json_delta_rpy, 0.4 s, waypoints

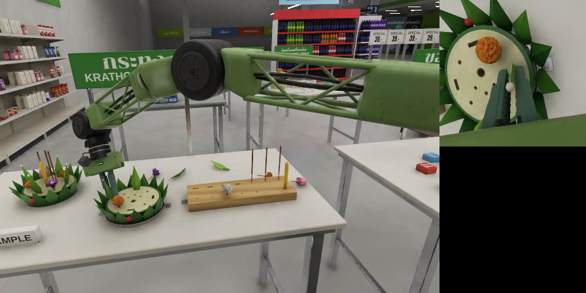R 1040 275 54, -44 13 -89, 65 73 -22, 9. Base. Camera 327 597 490, 60 -71 -36, -77 -63 -3

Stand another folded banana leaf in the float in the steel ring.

{"arm": {"position": {"x": 0.0, "y": 0.0, "z": -2.9}, "rotation": {"roll": 0.0, "pitch": -0.1, "yaw": 0.0}, "grip": 0.19}}
